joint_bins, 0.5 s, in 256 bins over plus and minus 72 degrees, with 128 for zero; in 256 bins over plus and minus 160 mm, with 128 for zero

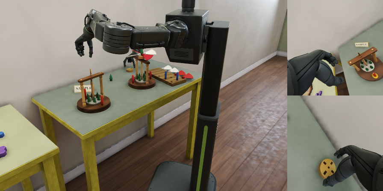R joints 47 57 -67 57 79 -29 0, 582 -480 895, 0 0 -100, 100 -3 0, 73, tips 13 -3 105, 20 82 106, 5 82 105, -8 34 56, -18 33 50. L joints 106 70 -97 122 73 -68 48, 496 248 1197, 0 0 -100, -99 16 0, 40, tips 13 -13 104, 20 -65 105, 6 -66 106, -9 -34 55, -18 -33 50. Torso joints 855. Base. Camera -161 1215 1521, 31 -84 -44, -94 -34 0

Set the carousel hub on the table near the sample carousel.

126 123 130 120 133 131 120 197 128 128 128 128 125 127 128 121 128 128 128 128 127 128 128 128 128 128 128 128 128 128 127 128 128 128 128 128 128 128 128 128 128 128 128 128 128 128 128 128 128 128
